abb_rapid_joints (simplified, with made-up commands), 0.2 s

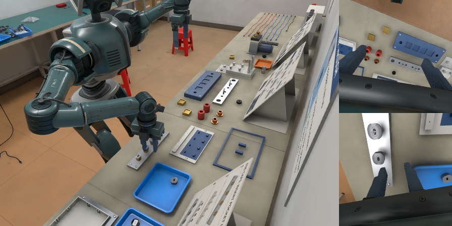R joints 88 65 -100 118 -96 80 -41, 389 -278 64, -1 0 -100, 100 8 -1, 35. L joints 119 47 -84 116 120 -105 74, 344 172 322, 0 0 -100, 0 100 0, 110. Torso joints 359. Base. Camera 740 -846 725, -33 73 -60, 92 40 -3
T_ROB_R: MoveAbsJ [88.3,65.3,-100.0,117.6,-95.6,80.2,-41.4], v10, fine, tool0;
T_ROB_R: g_MoveTo 34.8;
T_ROB_L: MoveAbsJ [118.8,47.3,-84.3,115.8,120.1,-104.6,73.6], v10, fine, tool0;
T_ROB_L: g_MoveTo 110.0;
Set_torso [358.9];
Set_base [0.0,0.0,0.0];

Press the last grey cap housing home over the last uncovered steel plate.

T_ROB_R: MoveAbsJ [90.3,62.7,-101.6,107.7,-93.1,79.3,-53.2], v300, fine, tool0;
